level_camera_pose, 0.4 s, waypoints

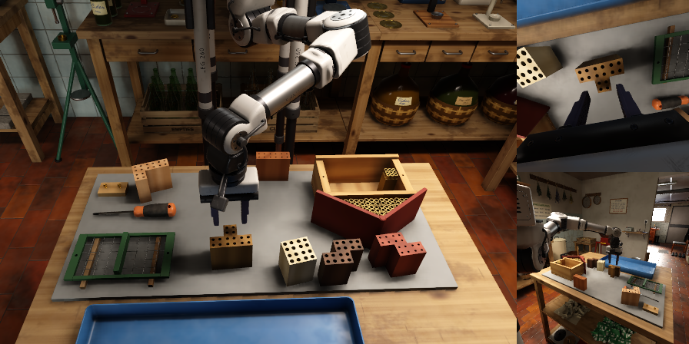R -43 623 540, 0 100 0, -99 0 -11, 47. Base. Camera 754, 2 67 74, 100 -2 0
R489656385500600500401500489047 B500500500

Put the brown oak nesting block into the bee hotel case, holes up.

R489669385501600500401501489047
